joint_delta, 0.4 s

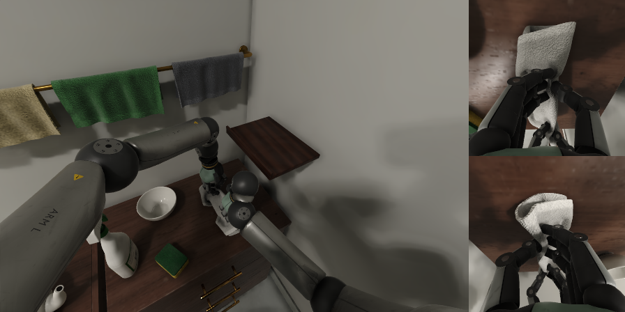R joints 18 5 -39 105 54 -106 -127, 527 -56 70, 25 14 -96, -43 90 2, 3, tips 0 -15 144, 23 -1 145, 0 6 147, -23 -2 145. L joints 87 -4 -111 45 -69 13 -107, 646 -2 72, 3 -5 -100, 35 -93 6, 4, tips 0 16 143, 23 2 144, 0 -5 146, -23 0 145. Torso joints 773. Base. Head -8 42. Camera 139 -12 707, 73 -10 -67, -14 -99 0

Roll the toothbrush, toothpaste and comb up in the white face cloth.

R502503497506498498505497t500507497i500500500m500494498r500499499 L503501502502497501501497t500495498i500502500m500505498r500501500
